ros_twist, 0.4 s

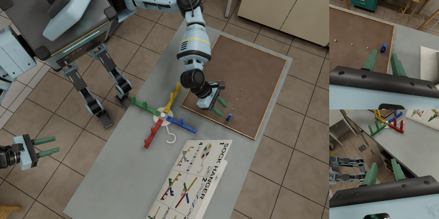R 458 -314 171, 11 81 -58, 99 -13 0, 37. L 728 305 85, 66 30 -69, 43 -90 1, 37. Base. Camera 919 -109 1058, -33 21 -92, 61 79 -4

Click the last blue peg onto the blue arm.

right_twist: {linear: {x: 0.000, y: 0.000, z: 0.000}, angular: {x: 0.00, y: 0.00, z: 0.00}}
right_gripper: {position: 0.037}
left_twist: {linear: {x: 0.009, y: 0.005, z: -0.009}, angular: {x: -0.02, y: 0.00, z: 0.00}}
left_gripper: {position: 0.037}
cmd_vel: {linear: {x: 0.000, y: 0.000}, angular: {z: 0.000}}
